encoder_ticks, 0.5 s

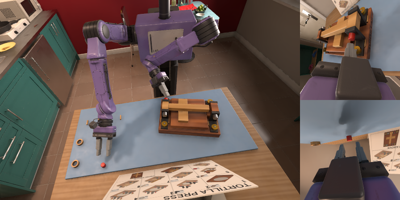R joints 125 12 1 92 -6 27 163, 699 -319 58, 83 -7 -56, 8 100 -1, 36. L joints 116 -12 63 114 -61 -130 144, 399 -10 104, 76 41 -50, -8 -71 -70, 0. Torso joints 766. Base. Camera 950 -42 709, -65 -8 -76, -1 100 -9
3469,2184,2057,3093,1978,2353,3906,36,3366,1907,2765,3340,1356,564,3687,0,766,0,0,2048

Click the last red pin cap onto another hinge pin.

3445,2171,2064,3053,2079,2325,3857,36,3365,1906,2764,3340,1355,564,3687,0,767,0,0,2048
